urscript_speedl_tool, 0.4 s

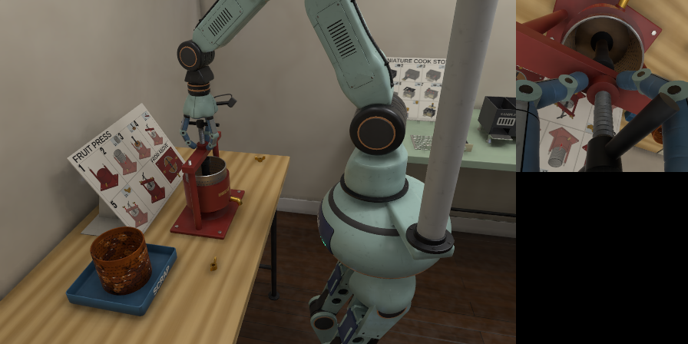R -170 459 936, -3 100 -1, -24 -2 -97, 35, tips 0 -24 145, 22 13 146, -24 13 147. Base. Camera 1506, -1 51 86, 100 2 0

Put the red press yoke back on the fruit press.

speedl(in_tool([0.000, 0.000, 0.000, 0.00, 0.00, 0.00]), a=5)
rq_move(157)
set_thumb([0.000, -0.012, 0.001])
set_index([0.010, 0.006, 0.001])
set_middle([-0.006, 0.003, 0.002])
set_base([0.000, 0.000, 0.000])
